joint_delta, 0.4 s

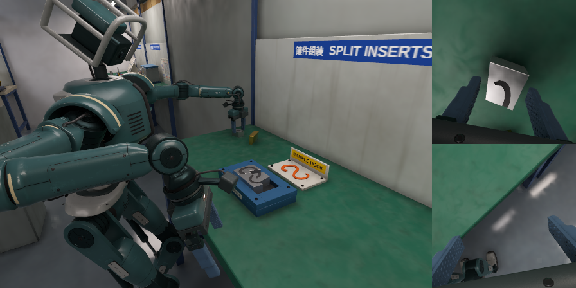R joints 59 102 -57 125 -94 71 31, 363 -434 149, 33 -3 -94, -8 -100 0, 108. L joints 72 62 -75 66 -98 85 131, 506 503 40, 1 1 -100, 79 62 1, 58. Torso joints 393. Base. Camera 377 -794 514, 0 92 -39, 100 -2 -5

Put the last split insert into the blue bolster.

L494498499496500492499460 B500500500
